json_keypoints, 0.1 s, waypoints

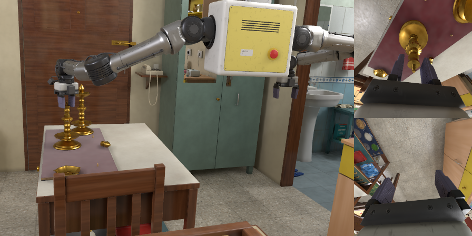R 260 -365 288, 0 0 -100, 0 -100 0, 94. L 345 713 215, 1 0 -100, 57 -82 0, 39. Base. Camera -1295 629 560, 94 -26 -23, -25 -97 6
{"right": {"points": [260.2, -365.3, 408.4, 260.1, -308.4, 288.3, 260.3, -422.4, 288.4]}, "left": {"points": [343.9, 712.8, 334.6, 361.5, 689.0, 214.5, 327.5, 737.7, 214.6]}, "base": [0.0, 0.0, 0.000]}

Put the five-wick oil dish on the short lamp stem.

{"right": {"points": [260.3, -365.2, 408.4, 260.1, -308.3, 288.3, 260.3, -422.3, 288.4]}, "left": {"points": [311.7, 697.8, 371.2, 306.7, 691.8, 249.8, 280.5, 721.6, 256.0]}, "base": [-0.3, -0.1, 0.000]}
